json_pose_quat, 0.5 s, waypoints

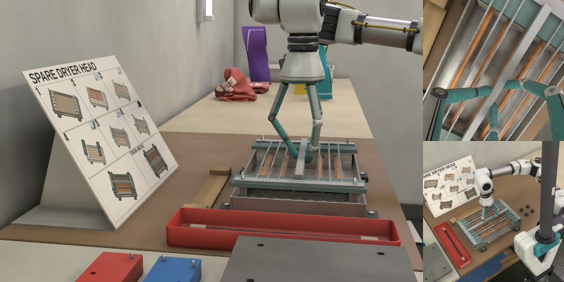R 446 46 61, -1 0 -100, -100 -3 1, 27, tips 0 -9 197, 23 13 200, -22 13 199. Camera 368 1149 325, 22 -95 -21, -97 -23 0
{"arm": {"position": [0.446, 0.046, 0.061], "rotation": [0.005, 0.719, -0.695, -0.002], "gripper": 0.027, "thumb": [0.000, -0.009, 0.197], "index": [0.023, 0.013, 0.200], "middle": [-0.022, 0.013, 0.199]}}

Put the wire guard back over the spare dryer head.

{"arm": {"position": [0.446, 0.046, 0.062], "rotation": [0.004, 0.721, -0.693, 0.000], "gripper": 0.043, "thumb": [0.000, -0.014, 0.196], "index": [0.031, 0.018, 0.200], "middle": [-0.030, 0.018, 0.199]}}
